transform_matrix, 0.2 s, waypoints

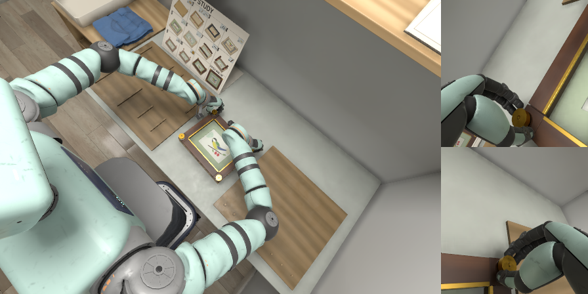R 540 -171 53, 0 0 -100, 74 -68 0, 17, tips 13 25 104, 20 54 105, 5 54 105. L 559 64 54, -2 0 -100, -92 39 1, 26, tips 12 -20 105, 20 -59 105, 6 -59 105. Base. Camera 183 -228 871, 31 18 -93, 68 -73 8
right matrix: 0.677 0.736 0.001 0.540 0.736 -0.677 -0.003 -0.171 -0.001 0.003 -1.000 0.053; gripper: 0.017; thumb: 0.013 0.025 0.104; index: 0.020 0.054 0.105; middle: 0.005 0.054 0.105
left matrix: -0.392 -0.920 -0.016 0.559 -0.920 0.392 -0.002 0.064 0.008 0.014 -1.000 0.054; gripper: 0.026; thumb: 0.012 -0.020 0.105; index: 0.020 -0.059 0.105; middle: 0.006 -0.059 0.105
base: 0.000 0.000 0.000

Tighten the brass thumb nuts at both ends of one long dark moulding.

right matrix: 0.679 0.735 0.001 0.540 0.735 -0.679 -0.003 -0.171 -0.001 0.003 -1.000 0.054; gripper: 0.001; thumb: 0.019 0.041 0.099; index: 0.018 0.046 0.102; middle: 0.005 0.047 0.102
left matrix: 0.005 -1.000 -0.005 0.561 -1.000 -0.005 0.000 0.064 0.000 0.005 -1.000 0.055; gripper: 0.027; thumb: 0.012 -0.019 0.105
